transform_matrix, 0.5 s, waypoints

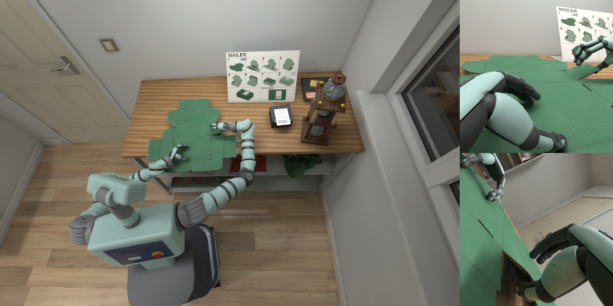R 603 -376 891, 43 51 -75, 12 79 60, 36, tips 12 16 104, 18 63 105, 4 65 105. L 496 -189 865, 8 -81 -59, -97 8 -23, 57, tips 17 -5 105, 18 -74 105, 4 -76 105. Base. Camera -166 -419 2001, 47 -1 -88, -16 -98 -8
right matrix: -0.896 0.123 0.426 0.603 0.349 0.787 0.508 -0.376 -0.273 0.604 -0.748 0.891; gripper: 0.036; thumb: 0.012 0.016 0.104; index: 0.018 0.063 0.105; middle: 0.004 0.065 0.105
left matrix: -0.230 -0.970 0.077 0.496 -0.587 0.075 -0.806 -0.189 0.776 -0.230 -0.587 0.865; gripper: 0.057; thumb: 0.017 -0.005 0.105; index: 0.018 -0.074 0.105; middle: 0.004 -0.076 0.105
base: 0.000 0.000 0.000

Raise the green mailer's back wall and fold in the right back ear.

right matrix: -0.932 0.144 0.333 0.607 0.251 0.918 0.307 -0.360 -0.262 0.369 -0.892 0.900; gripper: 0.011; thumb: 0.014 0.033 0.101; index: 0.018 0.052 0.103; middle: 0.004 0.056 0.103
left matrix: -0.134 -0.991 0.010 0.499 -0.609 0.074 -0.790 -0.190 0.782 -0.111 -0.613 0.854; gripper: 0.059; thumb: -0.002 -0.002 0.102; index: 0.018 -0.076 0.105; middle: 0.002 -0.072 0.106
